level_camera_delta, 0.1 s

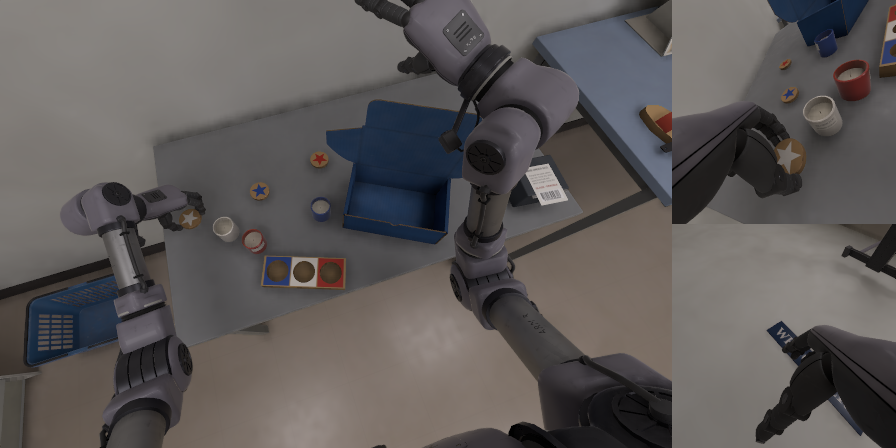R 73 286 405, -46 48 75, -56 -81 18, 96, tips 15 -12 123, 26 105 124, 5 106 125, -16 106 122, -40 102 103. L -383 697 287, 0 100 1, -66 0 -75, 50, tips 15 -15 124, 23 -80 125, 5 -80 125, -12 -42 57, -28 -39 52. Base. Camera 758, 0 93 36, 100 0 0

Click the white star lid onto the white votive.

R500500500 L540473491500500500485t500486498i500506499m500507498r500500499l500500500
